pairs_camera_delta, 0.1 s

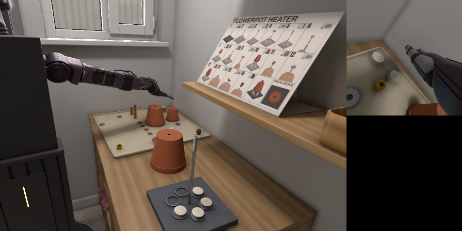R -77 -78 1450, 7 88 47, 74 -36 57, 25, tips 47 87 62, 22 120 81, 4 129 85, -15 121 82, -34 103 71. Base. Camera 1319, 5 -93 -37

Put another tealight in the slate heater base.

position x=+3 y=-4 z=+2 rotation rx=+0.7 ry=-0.4 rz=-1.2 index index_x=+0 index_y=-1 index_z=+0 middle middle_x=+0 middle_y=+0 middle_z=+0 ring ring_x=+0 ring_y=+0 ring_z=+0 little little_x=+0 little_y=-1 little_z=+1 | base forward=+0 left=+0 turn_left=+0.0
